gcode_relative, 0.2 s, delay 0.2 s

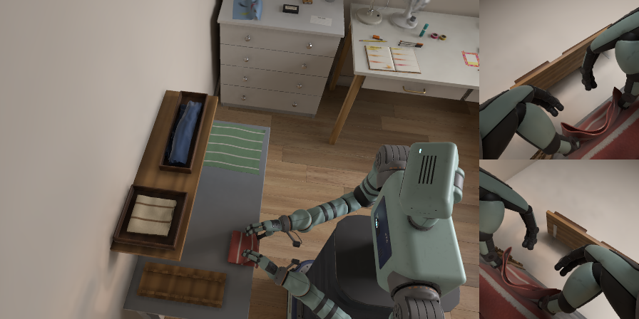R 477 -52 842, 77 33 -55, 56 8 83, 46, tips 13 10 105, 18 68 105, 3 68 105. L 480 29 842, 75 -36 -55, -55 10 -83, 46, tips 13 -10 104, 18 -68 105, 3 -69 105. Base. Camera 514 457 2111, 3 -55 -83, -99 -11 4

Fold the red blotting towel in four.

T1 G91 G1 X2.3 Y0.2 Z-2.4 A-1.2 B6.1 C0.0 S46.3
T2 G91 G1 X2.6 Y-0.4 Z-1.5 A1.0 B5.7 C-0.1 S46.1
